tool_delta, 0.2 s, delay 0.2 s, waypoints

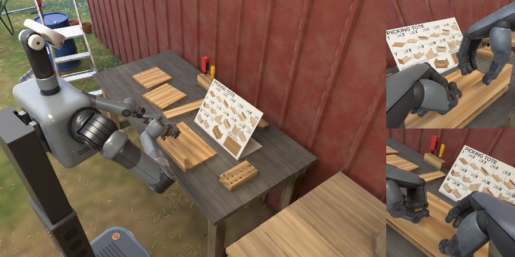R -151 1114 1227, -14 95 26, 70 -9 70, 33, tips 17 22 123, 26 71 124, 6 71 124, -15 71 121. L -201 1140 1284, 29 87 -40, -93 15 -33, 0, tips 38 -63 102, 25 -43 65, 6 -41 65, -13 -37 60. Base. Camera 2048, -1 66 76, 100 1 0

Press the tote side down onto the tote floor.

R501501500500500500501t500500500i500500500m500500500r500500500 L500500500500500500500t499499500i500500500m500500500r500500500 B500500500
